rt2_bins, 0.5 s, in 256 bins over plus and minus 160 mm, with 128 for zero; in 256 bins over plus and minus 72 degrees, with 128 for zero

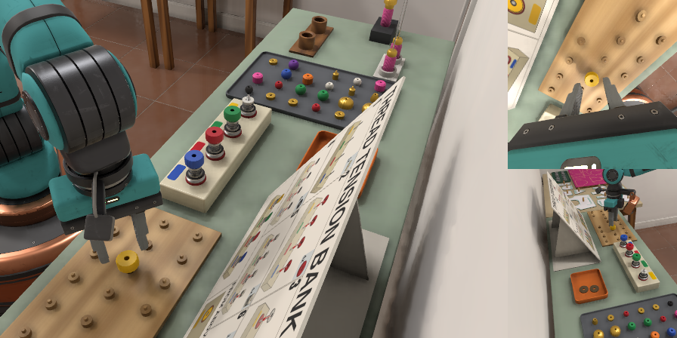R 711 -71 60, 0 1 -100, -34 -94 -1, 39. Camera 1079 -226 536, -50 54 -68, 72 70 2

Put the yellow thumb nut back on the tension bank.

0 128 129 116 128 128 128 165
